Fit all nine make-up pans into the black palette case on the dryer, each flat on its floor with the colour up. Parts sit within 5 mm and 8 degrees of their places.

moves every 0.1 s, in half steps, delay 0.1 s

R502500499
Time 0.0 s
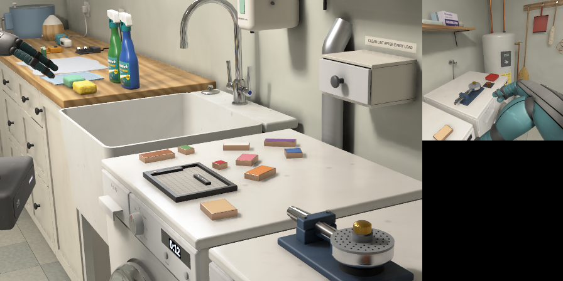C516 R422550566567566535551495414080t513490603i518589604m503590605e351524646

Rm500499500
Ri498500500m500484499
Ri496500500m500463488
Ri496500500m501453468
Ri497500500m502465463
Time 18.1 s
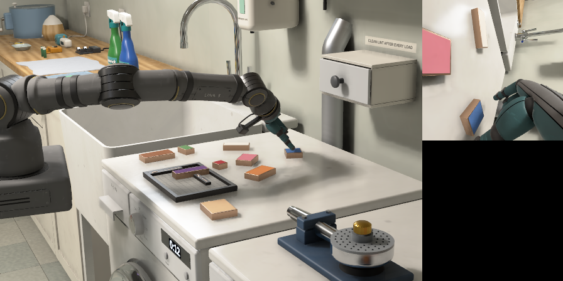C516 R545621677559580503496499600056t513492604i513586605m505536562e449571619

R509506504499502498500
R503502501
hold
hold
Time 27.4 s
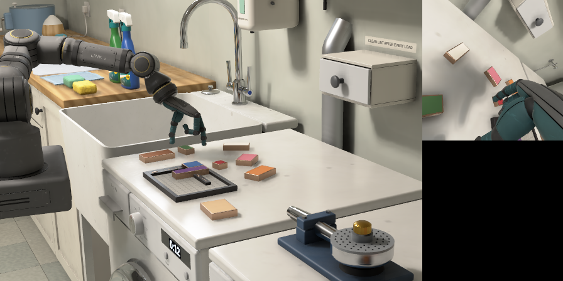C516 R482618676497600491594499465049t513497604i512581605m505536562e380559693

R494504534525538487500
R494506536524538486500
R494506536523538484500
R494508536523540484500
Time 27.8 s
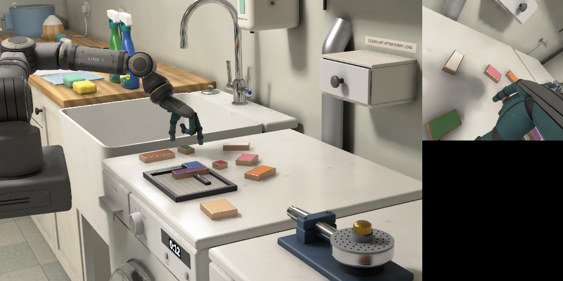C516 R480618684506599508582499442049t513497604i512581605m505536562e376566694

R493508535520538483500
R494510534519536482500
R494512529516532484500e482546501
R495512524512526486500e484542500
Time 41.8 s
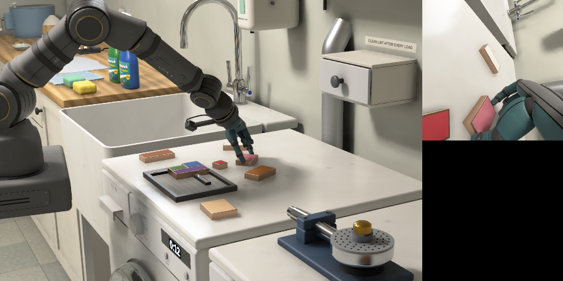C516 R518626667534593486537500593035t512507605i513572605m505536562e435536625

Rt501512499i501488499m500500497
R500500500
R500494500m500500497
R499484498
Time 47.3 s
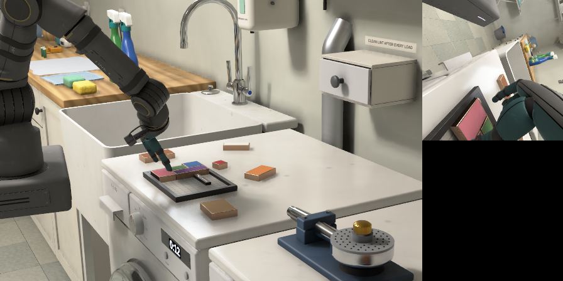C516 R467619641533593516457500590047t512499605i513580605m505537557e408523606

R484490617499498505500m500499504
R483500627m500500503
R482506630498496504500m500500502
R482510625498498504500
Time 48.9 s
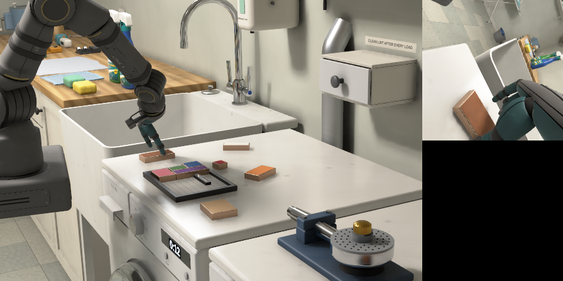C516 R461624682528595514454500589046t513499605i513579605m505537562e419524617

Rt500511500i500488500
Rt500510500i500489500
Rt500509500i500495500
R502500499t500503500
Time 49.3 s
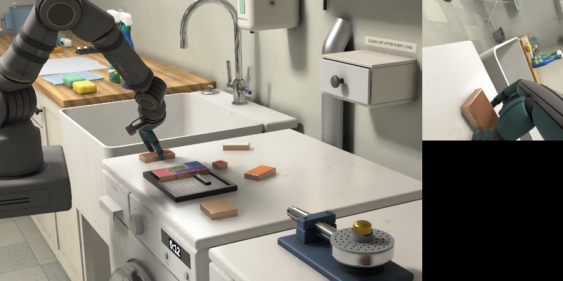C516 R461627682528595515455499589026t512512605i513565605m505537562e422526616

Ri500495499
Rt501504499i501490498m500500498
R500498500t501507499i501488498m500500497
R500490500t501509499i501491499
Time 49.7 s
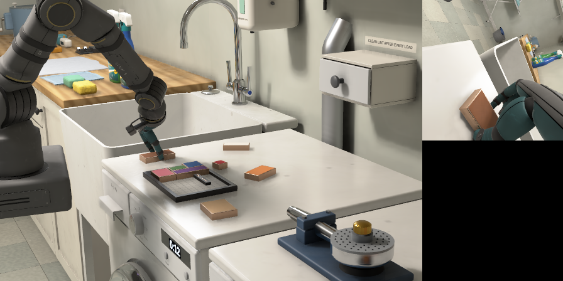C516 R461627682528595514455499589025t513512605i513562605m505537561e422526616

R501482497t501512499i501490499m500500497
R505470485
R512462465t500512498i501489498m500500497
R522464436
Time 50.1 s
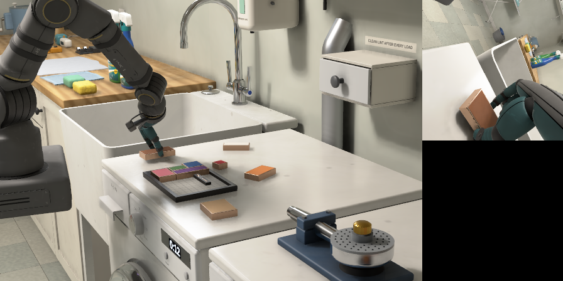C516 R461624681528595514455500589024t513513605i513562605m505537558e420525616

R532470406500502500500
R538480384m500500498
R541484370
R542490368498502501500
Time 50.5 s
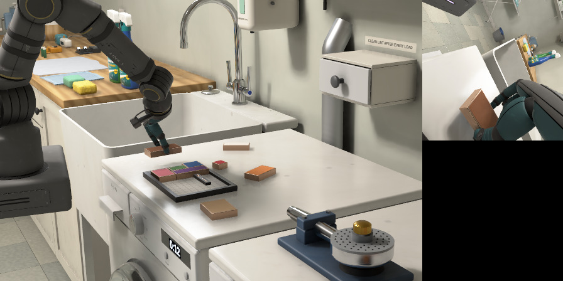C516 R467619665528595514456499590024t512513604i513562605m506537555e414522613

R544494367m500501498
R542498368498502501500
R541502373500502500500
R536506388500502500500
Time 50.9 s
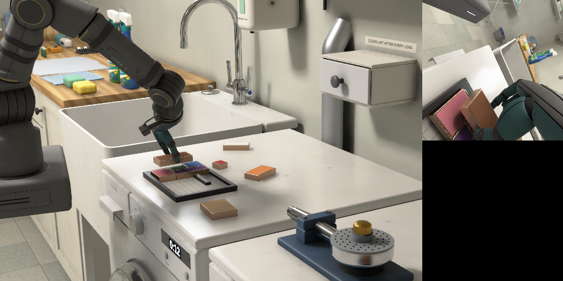C516 R475618639528595514457499590024t512513604i513562605m506538553e414525605

R529510408
R522512436
R513512460
R506508483
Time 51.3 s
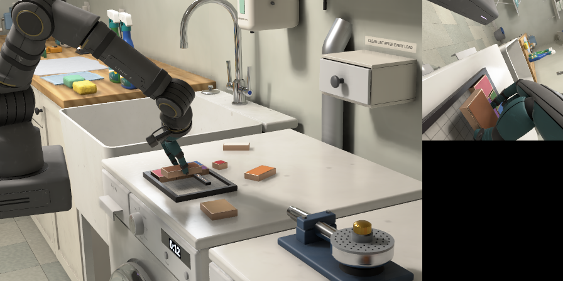C516 R479619627528595514457499590024t512513604i513562605m506538553e415529600

R503504493497502499500
hold
hold
hold
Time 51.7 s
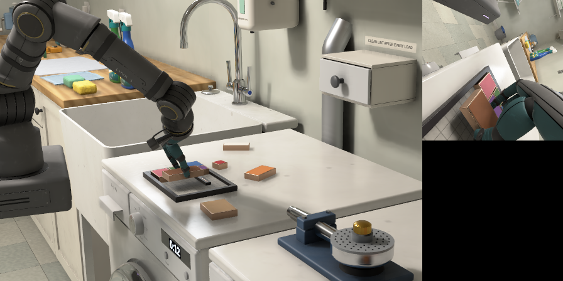C516 R479620625528595513458500591024t512513604i513562605m506538553e416530599

R500502500503500501500
R500504500505500501500
R500506500505502501500
R500508500
R500510500
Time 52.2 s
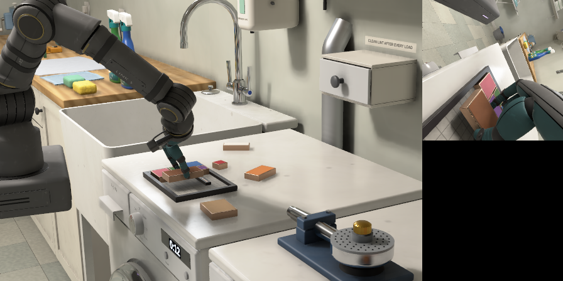C516 R479621625528595515459498591024t512513604i513562605m506538553e416531598

R500512500
R501512502
R501512502
R501512502
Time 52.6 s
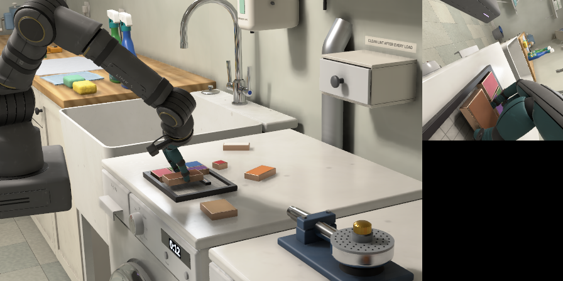C516 R479623625528595515459498591024t512513604i513562605m506538553e417532598

R502512499
R502510499
hold
hold
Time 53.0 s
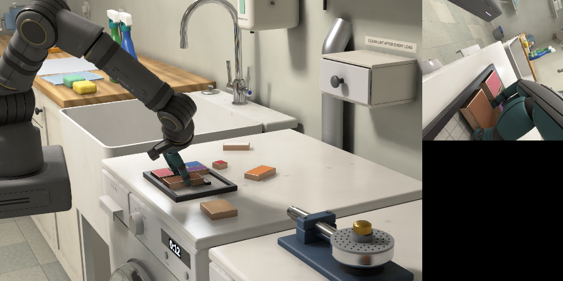C516 R479625625528595515459498591024t512513604i513562605m506538553e418533597

hold
R498500501t500508499i501491498
Rt500503500i500497500
Rt500499500i500501500
R500500500504500502500t500499500i500502500
R501496497513500506500t500498500i500502500
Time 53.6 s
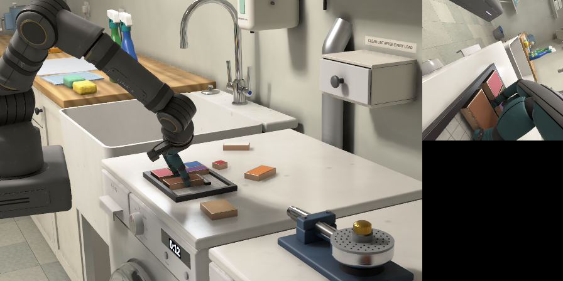C516 R479625625528595515459498591026t512511604i512563606m506538553e418533597

R503494493526500512500t500498500i500502500
R505492492535500516500t500497500i500503500
R503492493537500515500t500499500
R499494503525500511500i500503500m500499503
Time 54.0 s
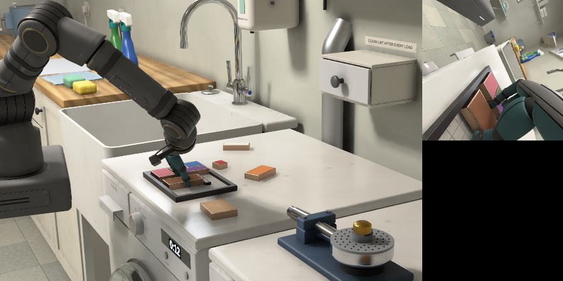C516 R479625625522594527459484590029t512510604i512565606m506538553e420537593

R496496512513500506500t500501500m500500505
R491498520m500500505
R490500522m500500505
R491500520
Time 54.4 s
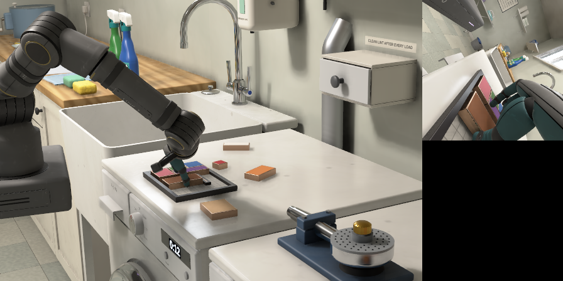C516 R478624626517591537460472587031t512509604i512568606m506537557e421541591

R493500516m500499502
Rt501501500
R499500505t501502500
hold
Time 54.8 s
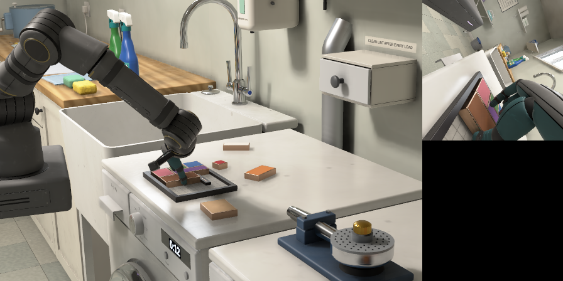C516 R477624629518591537460472587030t512509604i512568606m506536561e420540591

hold
hold
R500490500t500498500i500503500m500500501
R501482502t500494500i500506500
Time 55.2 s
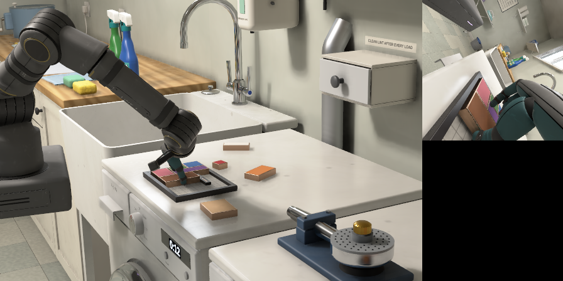C516 R477624630517591537460472587030t513510604i512568606m506536561e420540591

R503472505499506498500t500493500
R508468509499512498500t500496500m500500501
R513470518496524498500
R518478526493532497500e479462527
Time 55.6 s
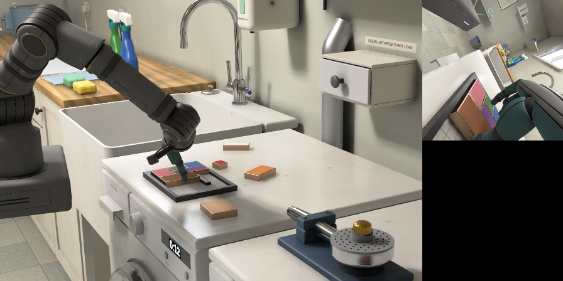C516 R477620630519591536463472589038t512504605i512574606m506536562e418537592

R523488531492540498500
R525492534491544496500
R526496536492546498500
R526496536492546498500
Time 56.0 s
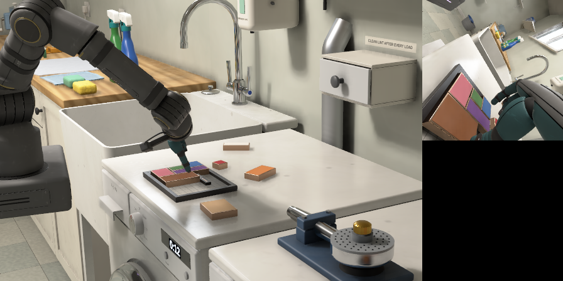C516 R481617635527592527483477596038t512504605i512574606m506536562e415531597

R526498536490546499500
R527498537490546499500
R527500537490546499500
R527500537491546501500
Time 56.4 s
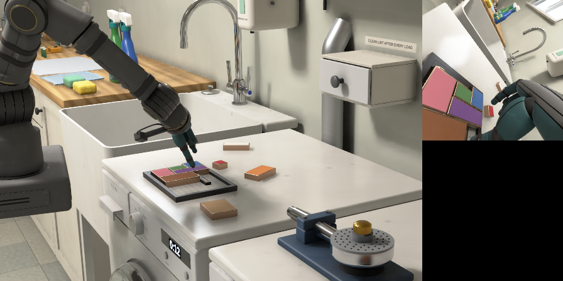C516 R486617641534593513510483598038t512504605i512574606m506536562e412526602

R527502537491546501500
R527502537491546501500
R529504536490546503500
R529504536490546503500
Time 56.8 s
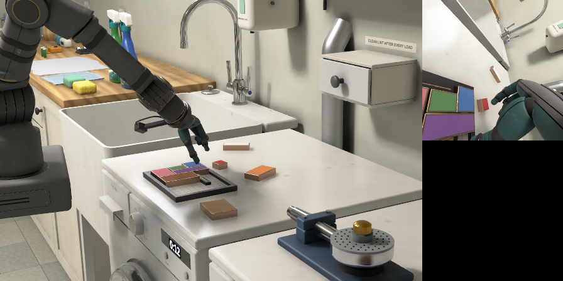C516 R491617648535594497540489591038t512504605i512574606m506536562e412523607

R529506536490544503500
R529506536493544504500
R529508534493544504500
R529508534493544504500
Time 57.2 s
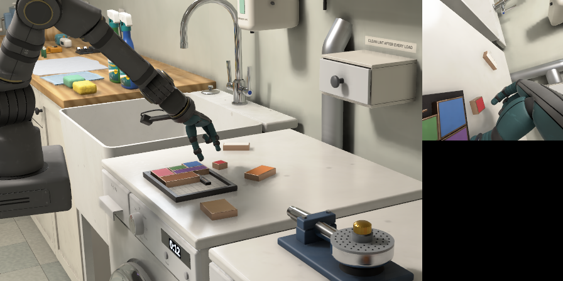C516 R495618653530594484560494580038t512504605i512574606m506536562e415525608

R526510529493540504500
R522512524493532504500e540522516
R515514517495522503500
R509514511497514502500
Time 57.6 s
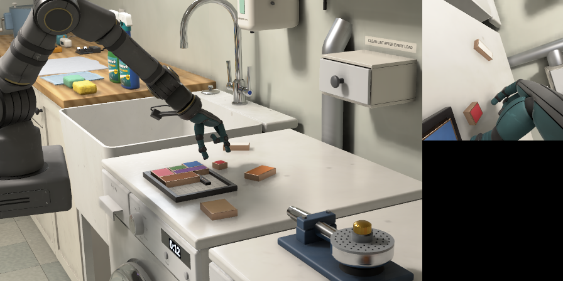C516 R500620658522594474578499563038t512504605i512574606m506536562e422528611

hold
R503504501500504500500
hold
hold
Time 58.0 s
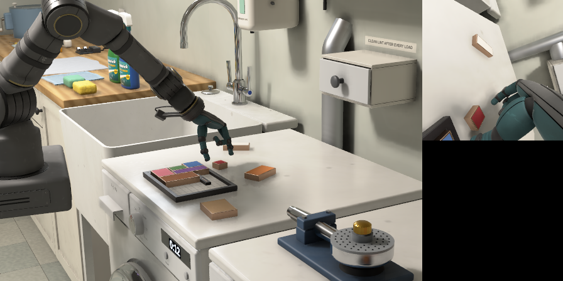C516 R501622659520594472582500558038t512504605i512574606m506536562e426530612

hold
R500516500t500506500i500496500
R500530500t500511500i500490500
R500530500t500512500i500489500
R502518499t500511500i500489500
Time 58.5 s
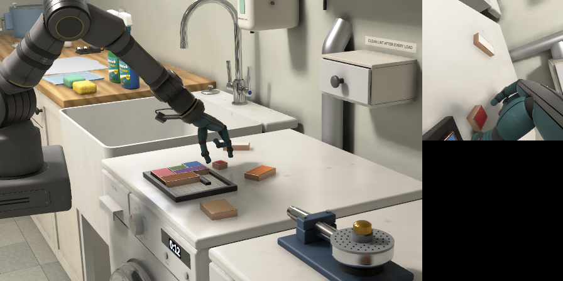C516 R501624659520594472582500558032t512509605i512570606m506536562e427532612

Rt500509500i500489500
Rt500508500i500494500
Rt500503500i500495500
Rt500500499i500496499
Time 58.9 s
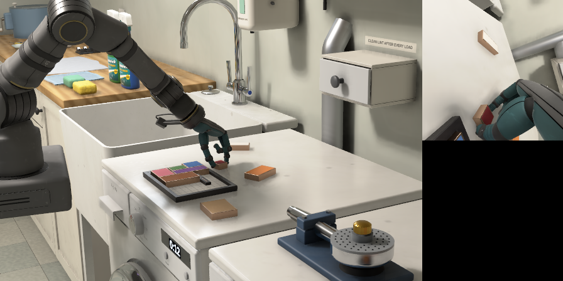C516 R501627659520594472582500558014t512520605i512558606m506536562e428533611

Rt500504499i501491498m500500499
R500498500t501509498i502489497m500500497
R500490500t501511497i502489497
R499480498t501513497m500500497
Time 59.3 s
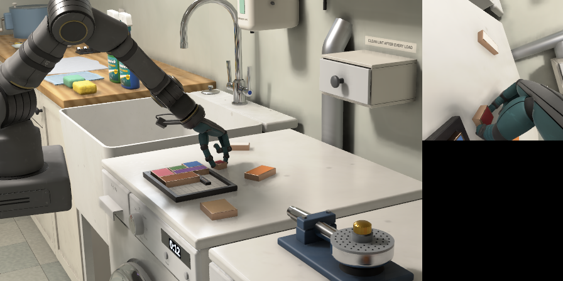C516 R501627659520594472582500558013t512520605i513555605m506536560e428533611

R495466484502502499500i501489497m500500497
R487458466502504499500
R476460433500510500500t501511497m500500497e437456491
R464468405500514500500e425454491
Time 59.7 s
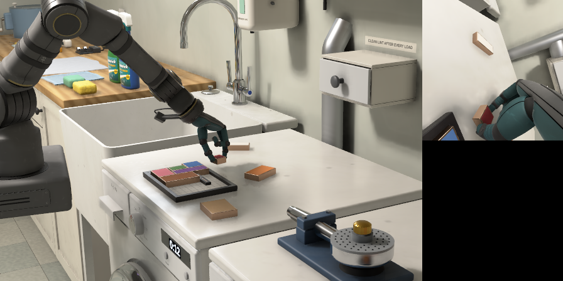C516 R500622657520594472582500557013t512520604i512555605m506536557e424529612

R457480381501518502500e418456495
R454488376501518502500t501511498m500500498e421460500
R458498387499518503500
R465506407498514501500
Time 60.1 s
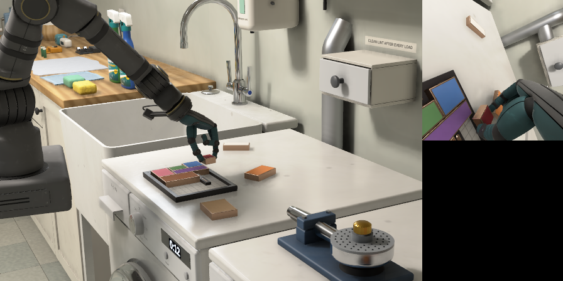C516 R492617636517594471588499548013t513520604i512555605m506536554e408520611

R475514435498510501500m500501499
R485516460500506500500
R493512481
hold
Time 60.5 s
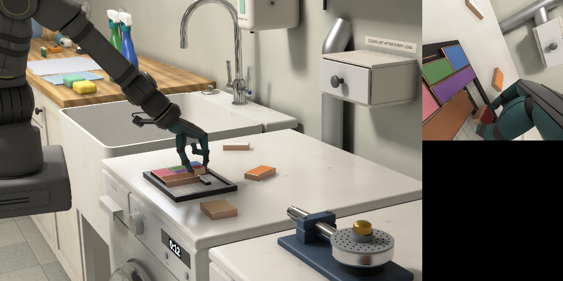C516 R488619625515594469590500543013t513520604i512555605m506537553e405520608

hold
hold
hold
R502504499497500499500
R502508499
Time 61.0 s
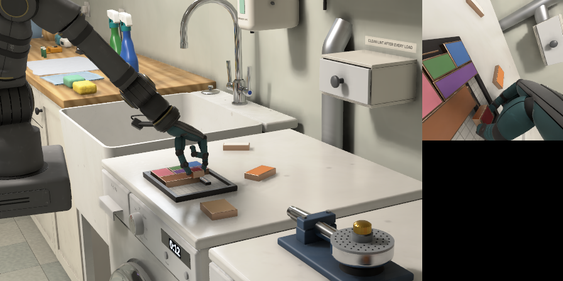C516 R488620625515594469591500543013t513520604i512555605m506537553e405520607

R500512500
R500512500
R500512500
R500514500
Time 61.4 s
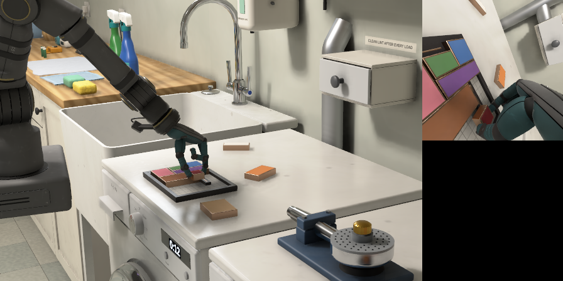C516 R488622624515594468591500543013t513520604i512555605m506537553e406522605

R500514500
R501514502
R503508501
R504504502
